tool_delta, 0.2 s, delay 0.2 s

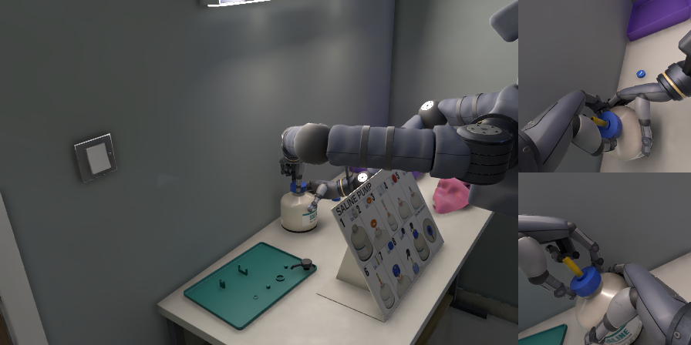R 95 690 1337, -83 39 -40, -44 0 90, 96, tips 15 -19 120, 21 109 122, 4 109 123, -12 108 121, -28 104 102. L 91 630 1337, 0 100 -1, 1 -1 -100, 44, tips 14 -14 124, 24 -73 125, 6 -72 126, -10 -43 56, -22 -42 51. Base. Camera 775, -2 40 92, 100 6 0

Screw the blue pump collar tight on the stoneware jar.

R499501499500500500500t497511503i499486504m500495501r500492502l500501500 L501498500500499570485t500491499i500504500m500505499r500500501l501501501 B500500500
